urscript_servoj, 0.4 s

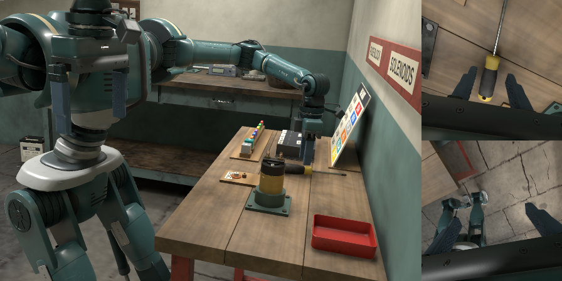R joints -5 110 32 131 -57 96 -131, 284 -304 269, 0 0 -100, 0 -100 0, 110. L joints 86 61 -96 94 -92 82 -123, 476 346 53, -1 0 -100, 41 -91 0, 50. Torso joints 405. Base. Camera 705 -766 428, -41 86 -30, 89 45 6
servoj([-0.0823, 1.9149, 0.5646, 2.2784, -1.0011, 1.6811, -2.2863]) # right
rq_move(0) # right
servoj([1.5096, 1.0651, -1.6718, 1.6358, -1.6079, 1.4234, -2.1401]) # left
rq_move(139) # left
set_torso([0.405])
set_base([0.000, 0.000, 0.0000])

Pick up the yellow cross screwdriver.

servoj([1.4944, 1.0512, -1.6768, 1.6068, -1.6178, 1.4083, -2.1416]) # left
